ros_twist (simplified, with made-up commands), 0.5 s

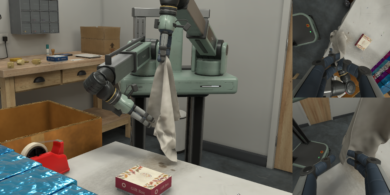R 582 -232 879, -16 77 -61, 96 25 8, 27, tips 0 -23 145, 12 21 146, -12 22 147. L 616 -186 1112, 10 -10 -99, 96 -26 13, 0, tips 0 -1 141, 12 -4 147, -12 3 142. Camera 1799 -410 1259, -96 14 -23, 14 99 2

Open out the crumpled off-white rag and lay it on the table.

right_twist: {linear: {x: -0.001, y: 0.001, z: -0.001}, angular: {x: 0.00, y: 0.00, z: 0.00}}
right_gripper: {position: 0.018}
right_thumb: {thumb_x: 0.000, thumb_y: 0.011, thumb_z: 0.000}
right_index: {index_x: 0.000, index_y: -0.011, index_z: 0.000}
right_middle: {middle_x: 0.000, middle_y: -0.011, middle_z: 0.000}
left_twist: {linear: {x: 0.000, y: 0.000, z: 0.000}, angular: {x: 0.00, y: 0.00, z: 0.00}}
left_gripper: {position: 0.000}
left_thumb: {thumb_x: 0.000, thumb_y: 0.000, thumb_z: 0.000}
left_index: {index_x: 0.000, index_y: 0.000, index_z: 0.000}
left_middle: {middle_x: 0.000, middle_y: 0.000, middle_z: 0.000}
